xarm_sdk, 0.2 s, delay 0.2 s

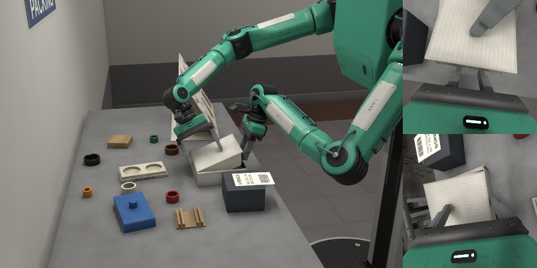R 631 -2 878, -39 37 -84, 91 -1 -42, 99. L 501 -4 866, 31 0 -95, 0 -100 0, 40. Base. Camera 841 1317 1494, -14 -92 -38, -99 16 -2
right.set_servo_cartesian([631.5, -2.0, 878.4, -153.6, -19.5, 80.2])
right.set_gripper_position(767)
left.set_servo_cartesian([500.6, -4.0, 866.1, 179.9, -18.3, 0.1])
left.set_gripper_position(307)
base.move(0.0, 0.0, 0.0)

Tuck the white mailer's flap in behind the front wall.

right.set_servo_cartesian([625.6, -2.5, 872.4, -160.2, -20.6, 82.5])
right.set_gripper_position(769)
left.set_servo_cartesian([501.0, -4.2, 862.9, 179.8, -18.5, 0.2])
base.move(-0.1, 0.0, 0.0)
